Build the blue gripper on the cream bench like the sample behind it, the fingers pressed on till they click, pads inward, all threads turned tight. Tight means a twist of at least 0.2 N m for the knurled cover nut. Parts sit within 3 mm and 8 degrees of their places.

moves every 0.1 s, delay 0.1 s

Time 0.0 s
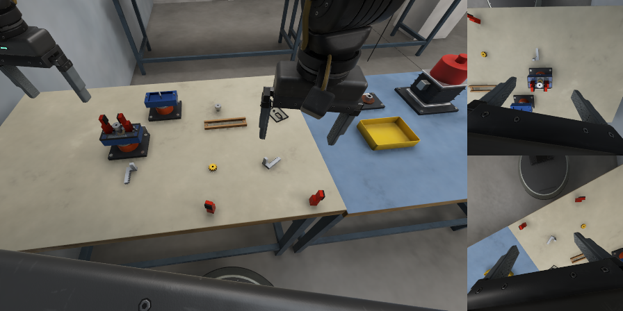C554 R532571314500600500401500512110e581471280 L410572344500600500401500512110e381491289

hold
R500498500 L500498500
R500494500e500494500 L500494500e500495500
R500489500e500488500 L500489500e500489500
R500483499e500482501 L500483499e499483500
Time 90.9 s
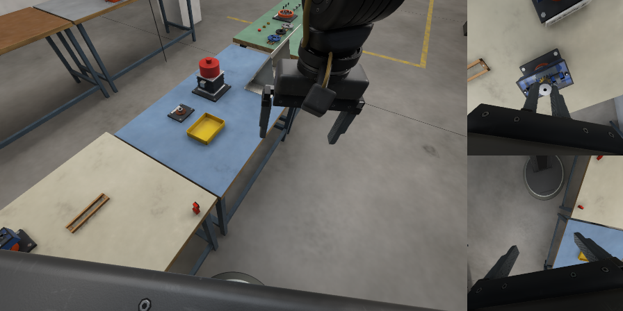C554 R532571314500600500401500512110e581471280 L315665288500600500404500473023e346548258

L500500500500557500500
L500500500500560500500
L500500500500562500500
L500500500500562500500
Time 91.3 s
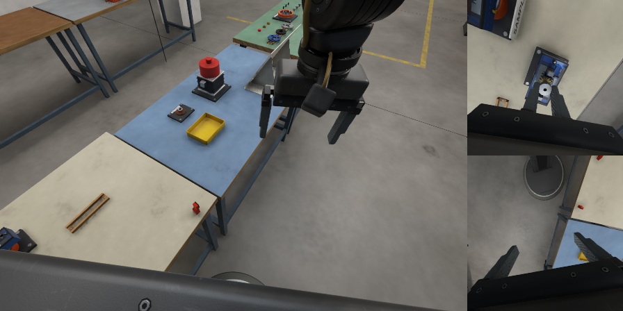C554 R532571314500600500401500512110e581471280 L315665288500600500418500557023e346548259

L500500500500562500500
L500500500500562500500e499502498
L501500500500561500500
L501500500500562500500
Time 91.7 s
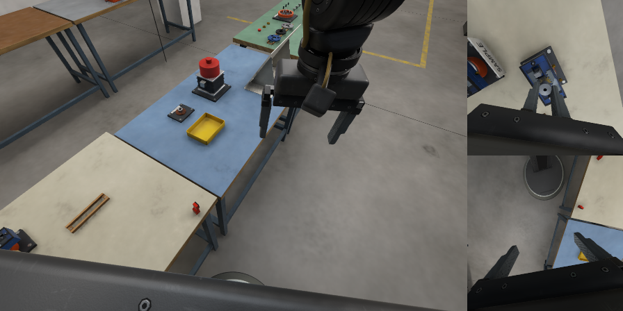C554 R532571314500600500401500512110e581471280 L315665288500600500481500598023e346548259

L501500500500562500500
L501500500500562500500
L500500500500562500500
L500500499500562500500
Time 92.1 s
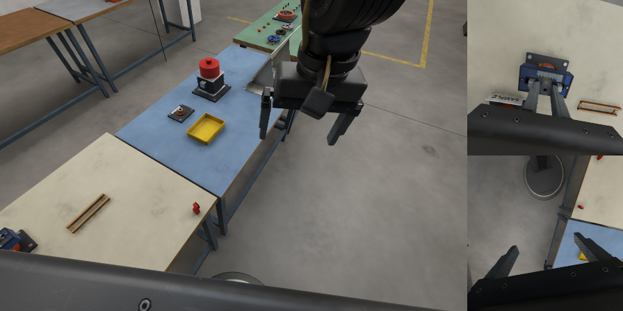C554 R532571314500600500401500512110e581471280 L315666289500600500564500577023e346548259

L500500499500562500500
L500500499500562500500
L500500500500561500500
L500500500500555500500
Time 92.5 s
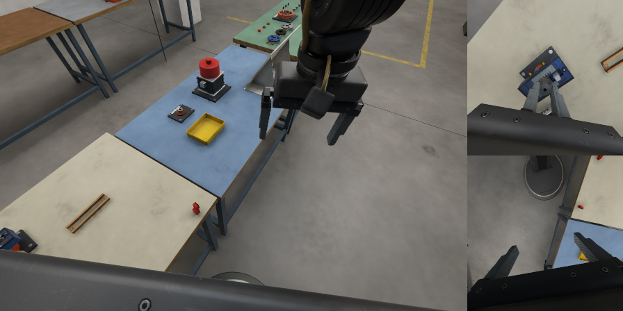C554 R532571314500600500401500512110e581471280 L315666288500600500599500489023e346548260

L500500500500547500500
L500499500500529500490
L500499500500511500490
L500499500500502500490
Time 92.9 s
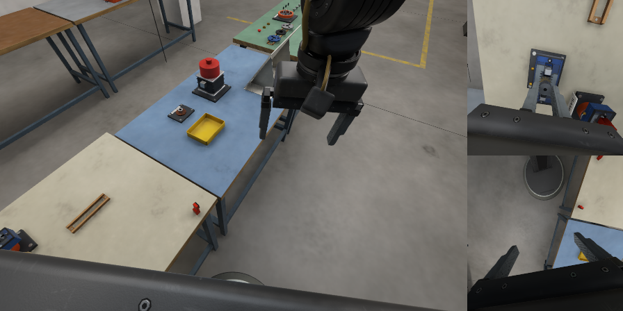C554 R532571314500600500401500512110e581471280 L315666289500600500581500441024e346548261

hold
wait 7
L500498500500500500510
hold
hold
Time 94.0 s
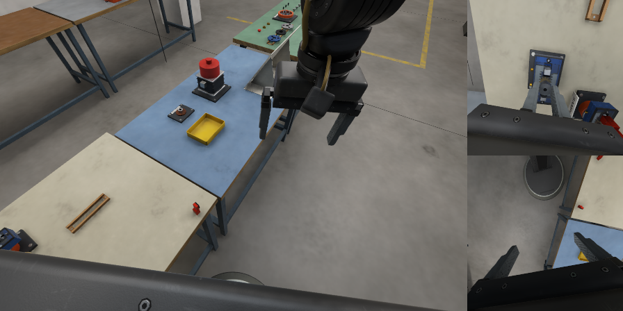C554 R532571314500600500401500512110e581471280 L315666289500600500580500439029e346548261

hold
hold
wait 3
L501501499
hold
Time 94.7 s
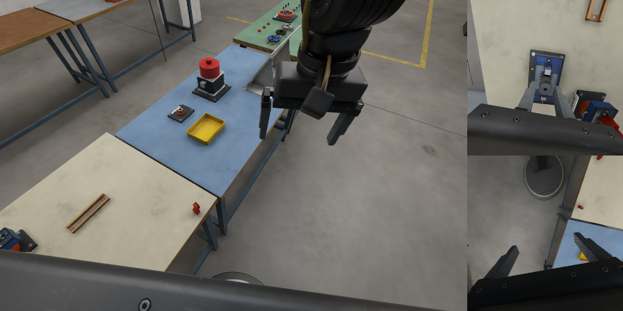C554 R532571314500600500401500512110e581471280 L315666288500600500580500439034e346547261

hold
hold
L501488500
L504476501500501500500
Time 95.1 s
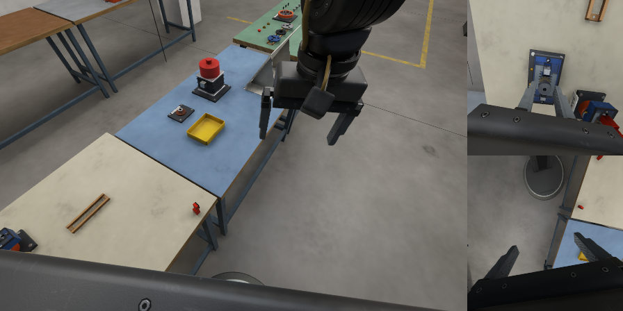C554 R532571314500600500401500512110e581471280 L315666288500600500580500439034e346547261

L517474504500505500500
L532480507500510500500
L544489510500514500500
L551497512500516500500
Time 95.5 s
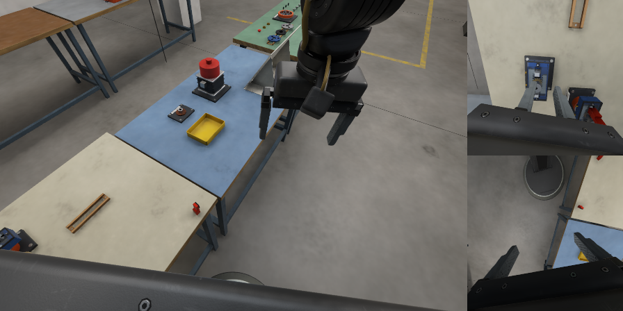C554 R532571314500600500401500512110e581471280 L326656291500600500572500430034e347535260

L555502512500516500500
L554503512500516500500
L555503512500517499500
L555502512500517499500
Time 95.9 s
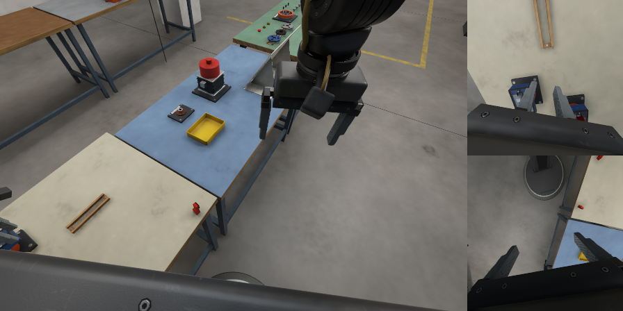C554 R532571314500600500401500512110e581471280 L346657295499600500556500417034e348535261

L555502512500517500500
L555502512500517500500
L555503512500516499500
L555503513500516499500
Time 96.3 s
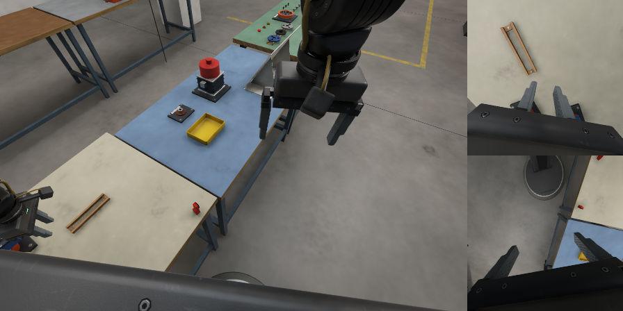C554 R532571314500600500401500512110e581471280 L371658301500600500531500405034e346546263

L555503512499517500500
L555503512500517500500
L549502511500515500500e514559522
L544502510500513500500e517546528
